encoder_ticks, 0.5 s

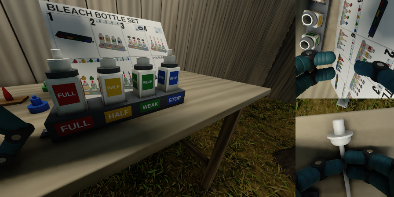R joints 131 0 -91 83 107 -72 -11, 270 212 6, -10 -4 -99, -46 89 0, 0, tips 0 -9 129, 12 7 130, -12 9 130. L joints 135 57 -75 83 -67 106 101, 518 121 290, -1 -1 -100, 76 65 -1, 22, tips 0 20 130, 12 -19 131, -12 -19 131. Torso joints 389. Base. Head 0 25. Camera 188 0 146, 91 0 -42, 0 -100 0
3533,2044,1008,2995,3266,1232,1926,0,0,-9,129,12,7,130,-12,9,130,3580,2700,1197,2997,1284,3250,3194,22,0,20,130,12,-19,131,-12,-19,131,389,0,0,2048,2048,2327

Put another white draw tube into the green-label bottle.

3567,2135,1052,3101,3288,1270,2029,0,0,-6,127,12,4,128,-12,6,129,3579,2699,1196,2997,1284,3249,3194,22,0,20,130,12,-19,131,-12,-19,131,389,0,0,2048,2047,2327
